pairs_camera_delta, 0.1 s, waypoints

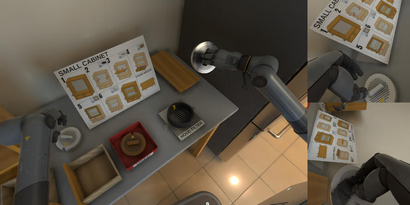R 235 -184 743, -35 -31 88, -90 -15 -41, 7, tips 17 35 123, 25 59 125, 6 58 125, -13 57 121. L -383 103 692, -13 56 82, -7 82 -57, 28, tips 17 -24 123, 26 -69 125, 6 -69 124, -15 -69 121. Base. Camera 745, -1 -57 -82

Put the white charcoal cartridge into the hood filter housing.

R: position x=+0 y=+0 z=+0 rotation rx=+0.2 ry=+0.0 rz=-0.4 grip=-7 thumb thumb_x=+7 thumb_y=+44 thumb_z=-27 index index_x=-3 index_y=-30 index_z=-16 middle middle_x=+0 middle_y=-18 middle_z=-10 ring ring_x=+0 ring_y=-8 ring_z=-4 | L: position x=+0 y=+0 z=+0 rotation rx=+0.4 ry=+0.0 rz=+0.0 grip=-1 thumb thumb_x=+0 thumb_y=+0 thumb_z=+0 index index_x=+0 index_y=+0 index_z=+0 middle middle_x=+0 middle_y=+0 middle_z=+0 ring ring_x=+0 ring_y=+0 ring_z=+0 | base forward=+0 left=+0 turn_left=+0.0
